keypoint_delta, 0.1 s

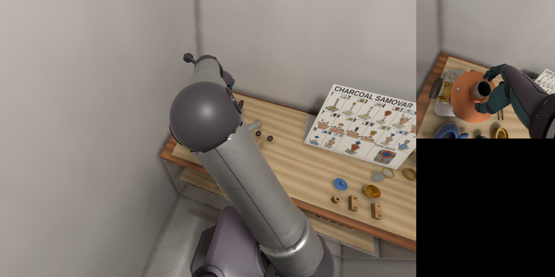R 39 589 583, -9 99 6, 63 1 78, 67, tips 15 6 124, 24 87 125, 6 89 125, -10 41 64, -22 39 58. Base. Camera 858, 0 86 51, 100 0 0

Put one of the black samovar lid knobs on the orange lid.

R500498500502500504496500497t500500500i500500500m500499500r500500502l500500501 B500500500
